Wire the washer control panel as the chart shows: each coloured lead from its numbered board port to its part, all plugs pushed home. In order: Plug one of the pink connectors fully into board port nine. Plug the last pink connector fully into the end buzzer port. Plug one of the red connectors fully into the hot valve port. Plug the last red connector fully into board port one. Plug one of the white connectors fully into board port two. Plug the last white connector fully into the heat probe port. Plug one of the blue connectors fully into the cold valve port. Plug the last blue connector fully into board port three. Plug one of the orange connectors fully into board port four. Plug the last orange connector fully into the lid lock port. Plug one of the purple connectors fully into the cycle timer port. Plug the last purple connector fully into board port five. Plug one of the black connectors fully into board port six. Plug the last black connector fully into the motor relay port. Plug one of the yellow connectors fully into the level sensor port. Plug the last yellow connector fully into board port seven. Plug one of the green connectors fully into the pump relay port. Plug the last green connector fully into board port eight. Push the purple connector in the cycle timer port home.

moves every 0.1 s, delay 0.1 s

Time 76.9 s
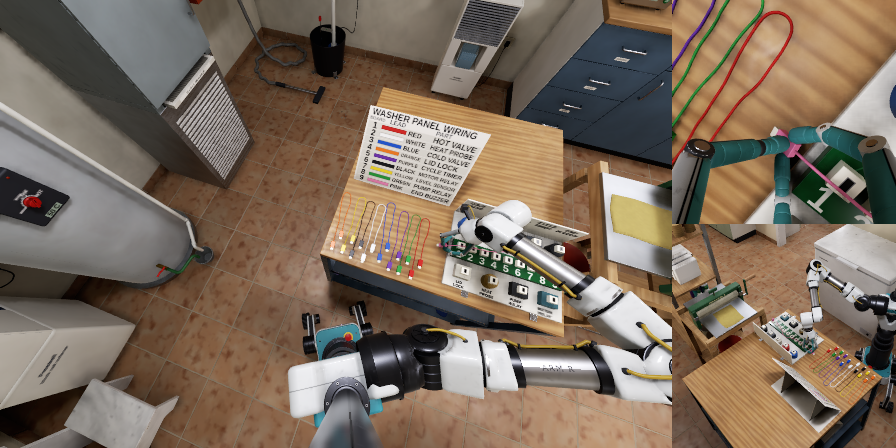C569 R604714310484599503597517480007t500499697i512505700m485506699e640610224 E489569

R500494499t500497500i502501500m498501500
R501491499t500490501i505503500m495503500
R503489498t500482502i509506500m491507500
R504487498t500479502i512508500m488508500
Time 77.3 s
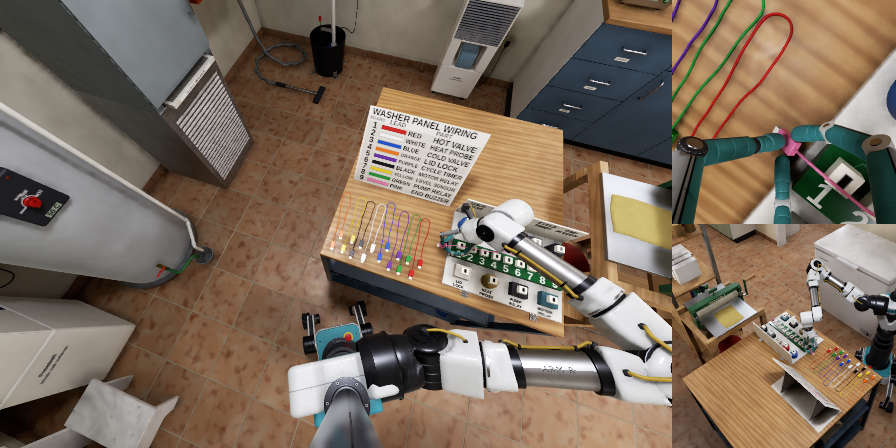C569 R604712310484599503597517480018t500491698i516507700m482509699e640610223 E489569

R505488498t500485501i508506500m492506500
R503491498i503503500m497502500
Rt500497500m502500500
R500497499m503499500
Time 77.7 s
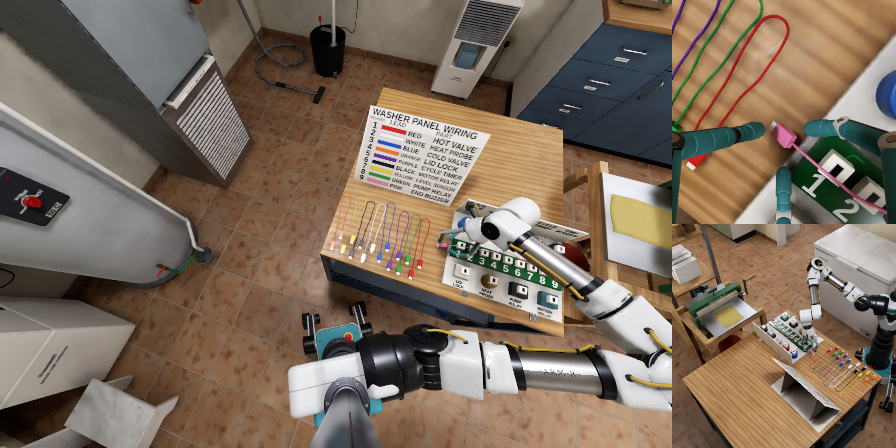C569 R606709310484599503597517480046t500473699i525514700m473515699e639609222 E489569

hold
hold
hold
R498501499500500499500t500505500i495497500m504497500
R497504499500499498500
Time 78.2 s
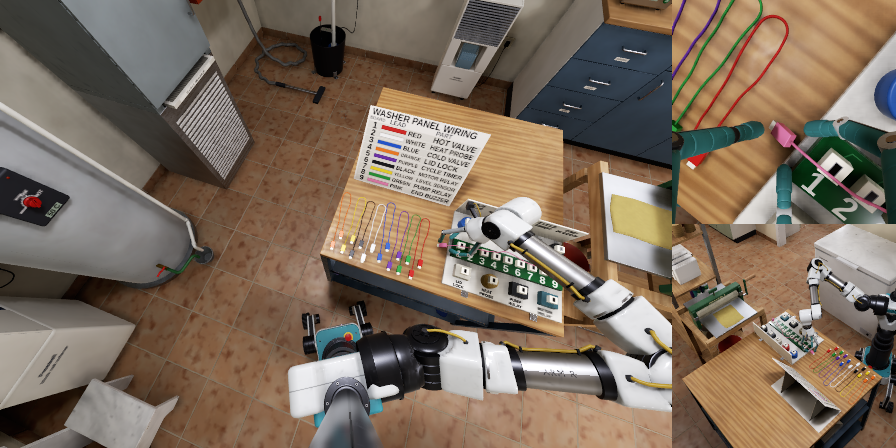C569 R606709310484599503597517480044t500472699i525514700m475514699e639609222 E489569

R496507498500499497500t500505500i495497500m504498500
R495509498500498497500t500505500i495497500m504498500
R496510499t500505500i495497500m504498500
R497510499t500505500i495497500m504498500
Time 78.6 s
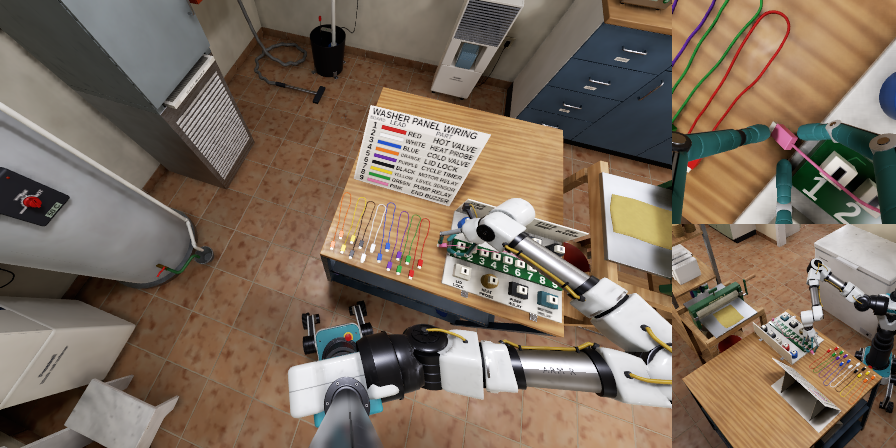C569 R605711309486599503597514481032t500478699i519511700m480512699e639609223 E489569

Rt500505500i495497500m504498500
R499504499t500505500i495497500m504498500
Rt500505500i495497500m504498500
Rt500505500i495497500m504497500
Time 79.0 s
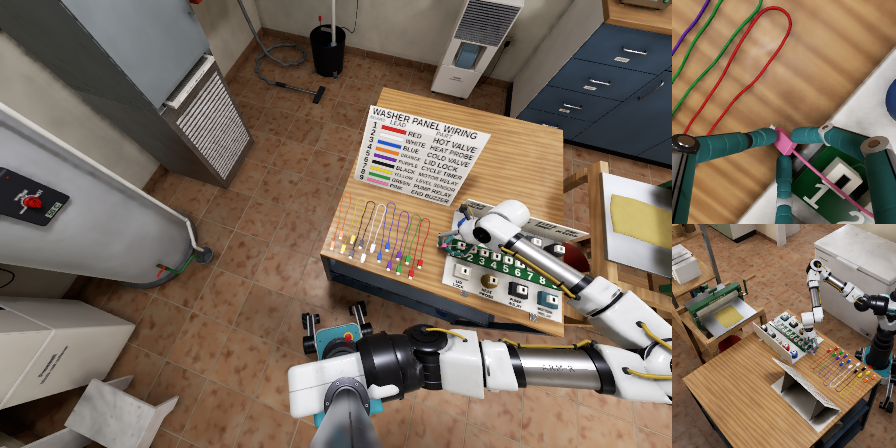C569 R605714310487599503597513482018t500486699i512507700m485509700e640609224 E489569

Rt500505500i500500499m500500499
Rt500505500i500501499m500501499
Rt500505500
Rt500505500
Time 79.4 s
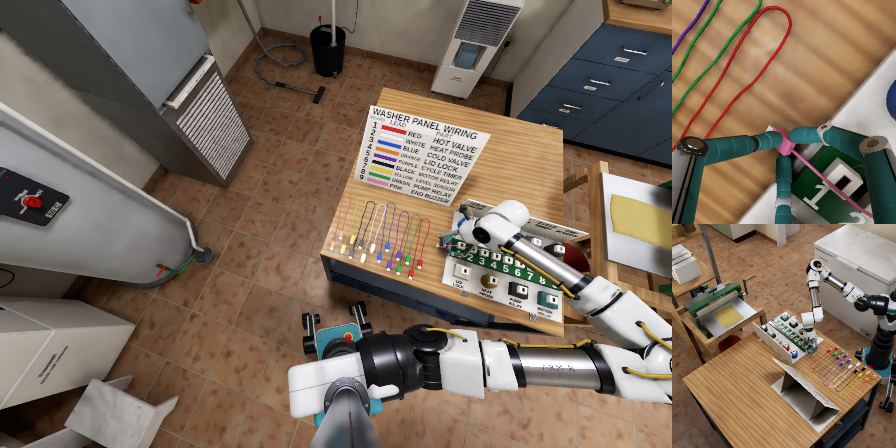C569 R605714310487599503597513482014t500492699i512506699m485509699e640610224 E489569

Rt500502499i495497498m504497499
Rt500506497i487493495m512492496
Rt500511495i481489492m519489493
Rt500511495i481491492m520490492
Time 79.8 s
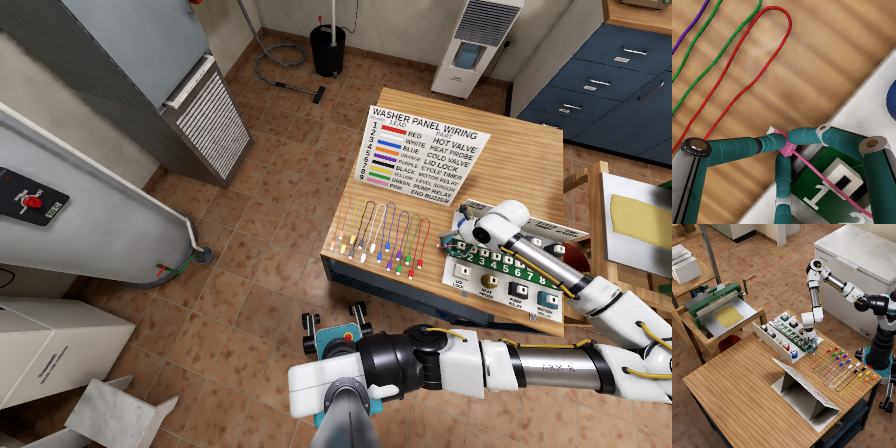C569 R605714310487599503597514482008t500496698i510504699m486507699e640610224 E489569

Rm519492493
Ri481493492m519492492
Rt500507497m520492492
Rt500507498i480493492
Rm520493492
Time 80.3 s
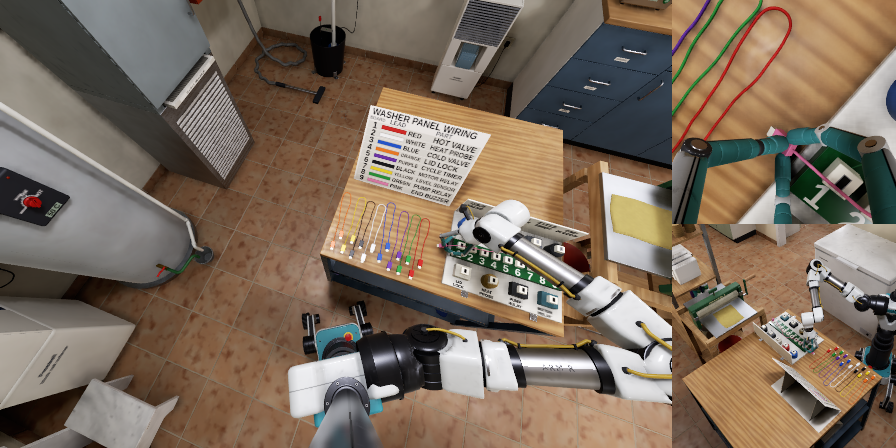C569 R605714310487599503597514482006t500498697i510504699m486506699e640610224 E489569

hold
Rt500503499i490496497m511496497
R499498499t500500499i500499500m500499500
R499497499t500499500i501500500m499500500
R499496499t500498500i501501500m499501500
R499495499t500497500i501502499m499501499
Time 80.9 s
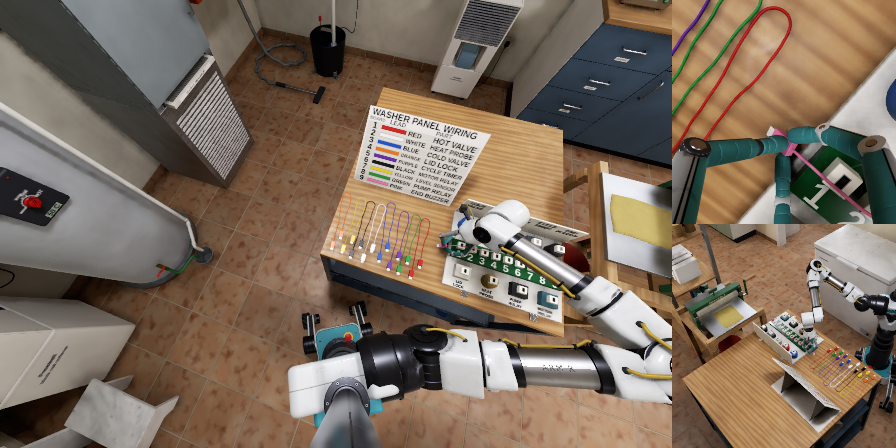C569 R605714310487599503597514482008t500498696i512504699m485507699e640610224 E489569

R500495499t500497500i502502499m498501499
R501493498t500486501i507505500m493505500
R502490498t500480502i512508501m488508501
R504488498t500481502m490507501
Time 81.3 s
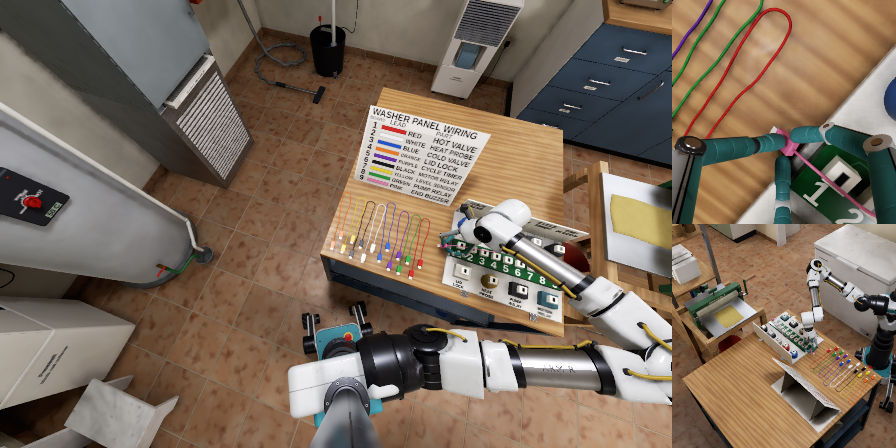C569 R605713309487599503597514482017t500492697i515507698m482509698e640609224 E489569

R505487498m496503501
R504489498t500496501m501500500
R502492498m503499500
Rm502499500
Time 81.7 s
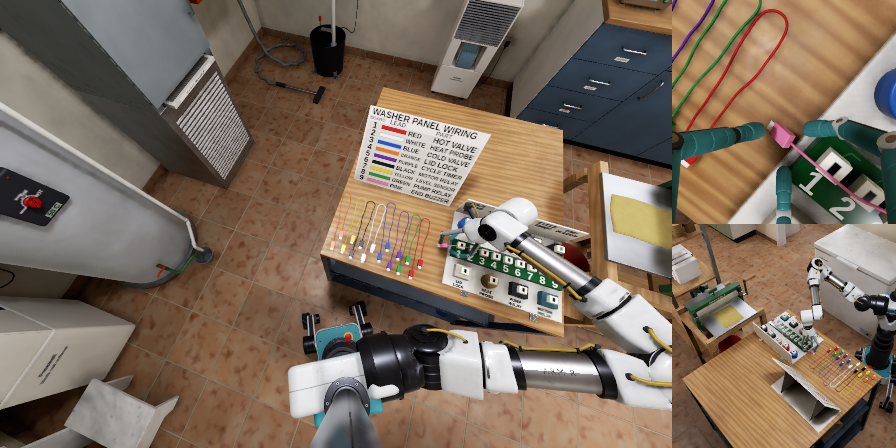C569 R606709309487599503597514482044t500473699i524513699m474515700e639608222 E489569

hold
hold
R498501499500500498500t500503500i498499500m502498500
R496504499500499496500t500505500i496498500m505497500
R493508500500498494500t500505500i496498500e502505511
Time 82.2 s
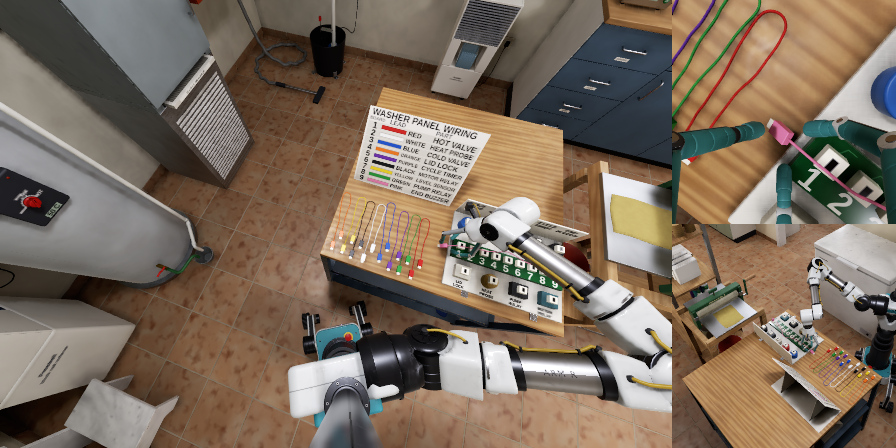C569 R607708309487599503597513482042t500473699i524513699m476514700e639608222 E489569

R492510500500498493500t500505500i496498500m505498500
R493511499t500505500i496498500m505498500
R496510499t500505500i496498500m505497500
R498507499500500498500t500505500i496498500m504497500
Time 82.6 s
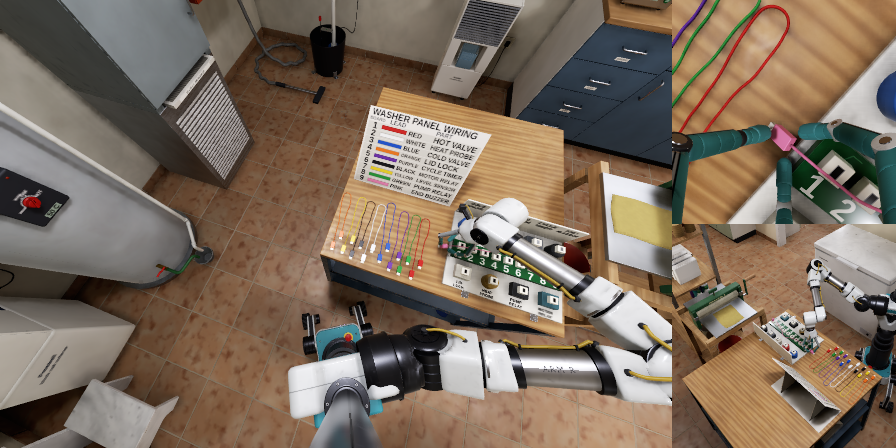C569 R605711309494600502598507484029t500480699i519511699m482511700e639608224 E489569

R499505499t500505500i496498500m504497500
Rt500505500i496498500m504497500
R499500499500500500500t500505500i496498500m505498500
Rt500505500i500501500m501500500
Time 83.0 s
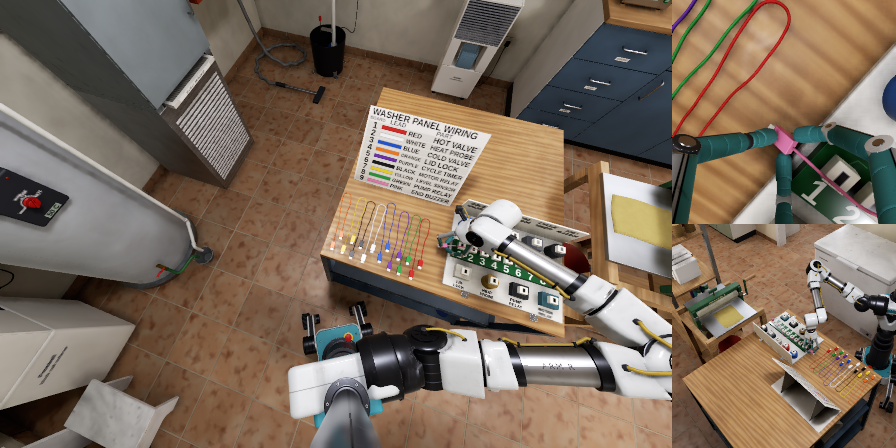C569 R605714309495600502599505484017t500486699i514508699m487507700e639609226 E489569

Rt500505500i500501500
Rt500501500i498499499m503499499
Rt500504498i490493496m511494496
Rt500504498i488493496m512493496
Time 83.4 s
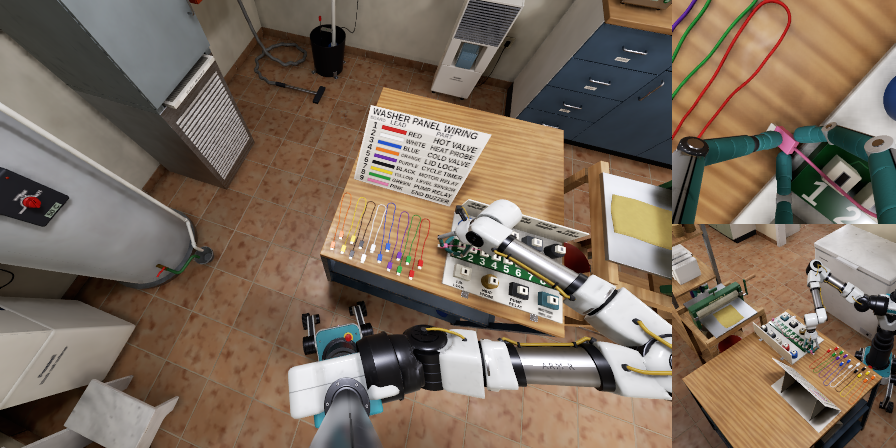C569 R605714309495600502599505484014t500491700i515509700m487507700e639609226 E489569

Rt500506497i487494496m512494495
Rt500507498i486495496m513495496
Rt500507497i485494495m515494494
Rt500507498i484493495m517494494
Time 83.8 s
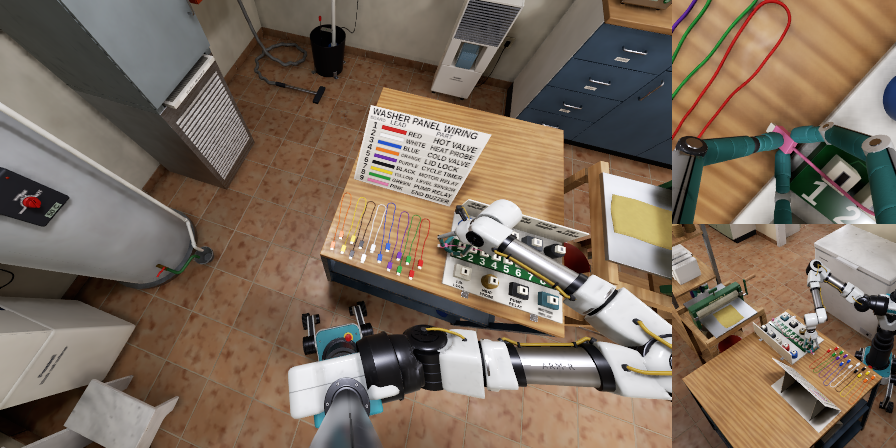C569 R605714309495600502599505484010t500493698i513506699m489505699e640609226 E489569

Rt500508497i482492493m518493493
Rt500508497i480492492m520492492
Rt500509497i479492492m521491492
Ri478491491m522491491
hold
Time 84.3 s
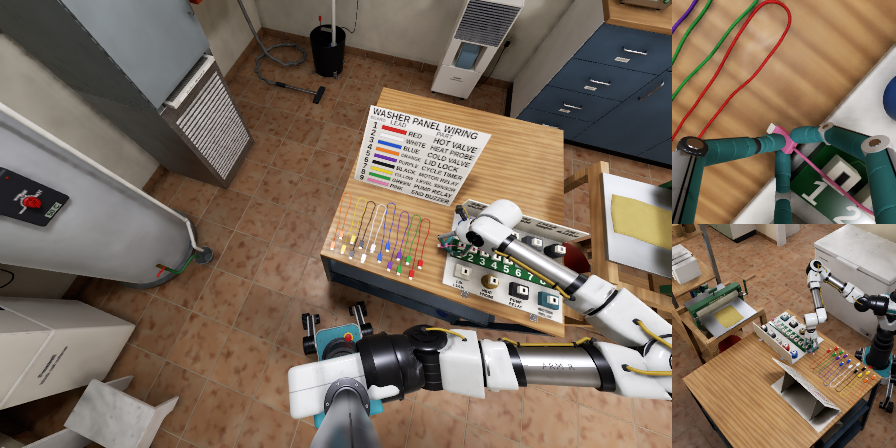C569 R605714309495600502599506484008t500495697i513506699m489505699e640609226 E489569

R499494499
R500484499i477492491m523492490
R505469497
R514453494502500499500t500506498i477493491m524493490
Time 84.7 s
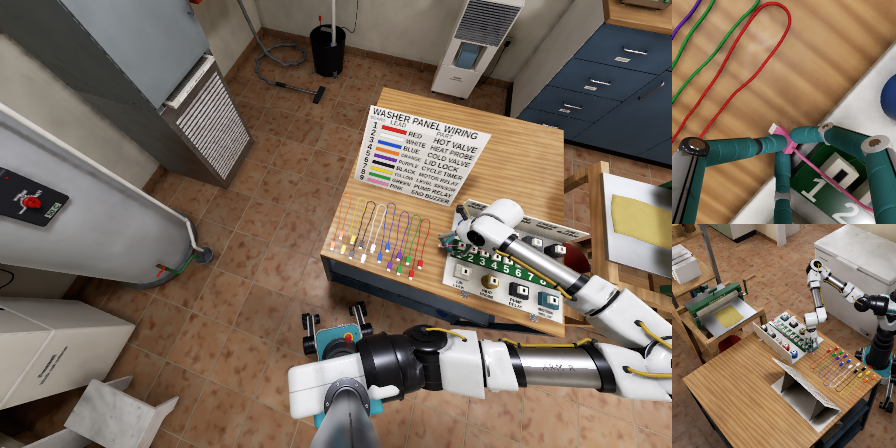C569 R605711309495600502599505484007t500496697i513506699m489505699e639608225 E489569

R525441490503501498500m523494491
R534433487503501496500i478494491
R539430485502502496500t500505498i478494492
R542428485501502495500m523494491
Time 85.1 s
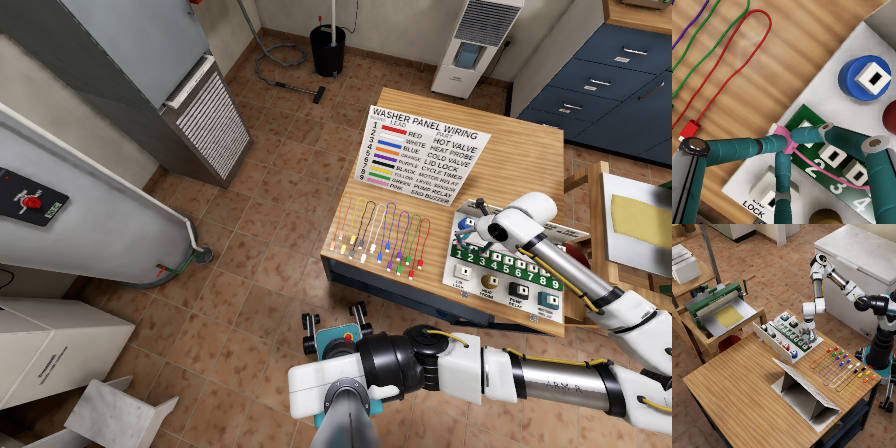C569 R613694306497600505599504483007t500497697i513507699m489505699e636603216 E489569

R543427485500502495500t500504499m523495491e488488476
R544427484498502494500i477494492e490488485
R545429485497502495500m524495491
R548431484495502495500i477494491
